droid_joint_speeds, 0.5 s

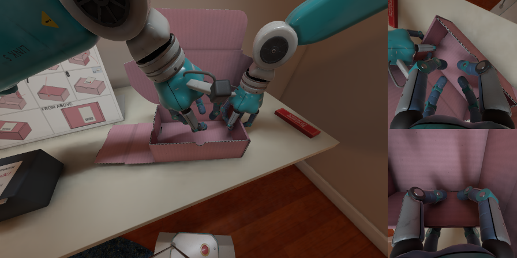R joints 85 32 -111 88 91 -44 110, 457 -134 30, 2 14 -99, 80 -60 -6, 14, tips 0 -21 119, 19 0 120, 0 7 119, -6 0 119. L joints 46 25 -57 115 -134 81 -96, 376 -34 128, 18 -40 -90, -98 -6 -18, 28, tips 0 20 123, 20 0 123, 0 -22 123, -22 0 123. Torso joints 514. Base. Head 2 46. Camera 167 -29 312, 69 5 -72, 4 -100 -3

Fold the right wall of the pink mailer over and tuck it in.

[0.00, 0.00, 0.00, 0.00, 0.00, 0.00, 0.00, 1.00, 0.000, 0.000, 0.000, 0.000, 0.001, 0.002, 0.004, -0.004, -0.006, 0.003, 0.001, -0.004, 0.34, -0.24, -0.32, -0.18, -0.10, 0.20, -0.24, 0.92, 0.000, -0.015, 0.000, -0.013, 0.000, 0.000, 0.000, 0.016, 0.000, 0.014, 0.000, 0.000, 0.001, 0.000, 0.000, 0.000, 0.00, 0.00]
